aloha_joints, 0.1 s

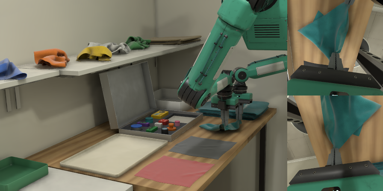R joints -25 43 -15 116 34 -76 -60, 283 -343 43, 0 7 -100, 100 -4 0, 2. L joints 31 -3 -89 87 31 -86 -2, 297 -176 60, 1 -8 -100, -100 2 -1, 2. Torso joints 842. Base. Camera -279 1518 585, 50 -84 -21, -87 -50 -4
[0.547, -0.047, -1.553, 1.525, 0.534, -1.502, -0.039, 0.02, -0.436, 0.752, -0.255, 2.033, 0.593, -1.324, -1.049, 0.02, 0.842, 0.000, 0.000, 0.000]

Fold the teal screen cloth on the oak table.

[0.577, -0.051, -1.528, 1.559, 0.555, -1.555, -0.039, 0.00, -0.423, 0.776, -0.235, 2.084, 0.620, -1.364, -1.028, 0.00, 0.842, 0.000, 0.000, 0.000]
